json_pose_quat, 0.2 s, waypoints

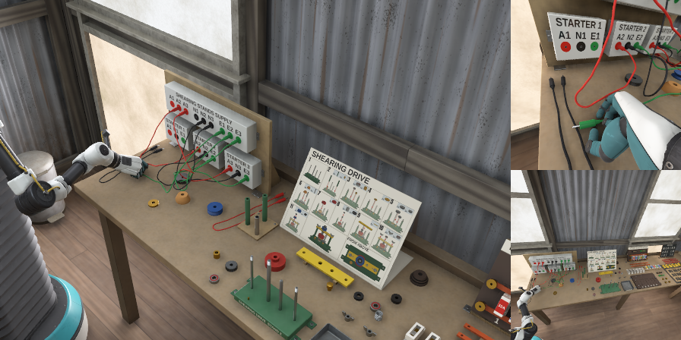R 415 -454 -3, 44 20 -88, 42 -91 0, 11, tips 17 28 106, 17 66 107, 7 43 74, -10 40 66, -21 39 59. Base. Camera -1045 -1499 1271, 76 28 -59, 34 -94 0
{"arm": {"position": [0.415, -0.454, -0.003], "rotation": [0.052, -0.947, -0.207, -0.241], "gripper": 0.011, "thumb": [0.017, 0.028, 0.106], "index": [0.017, 0.066, 0.107], "middle": [0.007, 0.043, 0.074], "ring": [-0.010, 0.040, 0.066], "little": [-0.021, 0.039, 0.059]}, "base": [0.000, 0.000, 0.000]}

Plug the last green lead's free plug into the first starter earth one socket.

{"arm": {"position": [0.420, -0.447, -0.003], "rotation": [0.071, -0.927, -0.281, -0.237], "gripper": 0.014, "thumb": [0.018, 0.027, 0.106], "index": [0.017, 0.068, 0.108], "little": [-0.022, 0.039, 0.059]}}
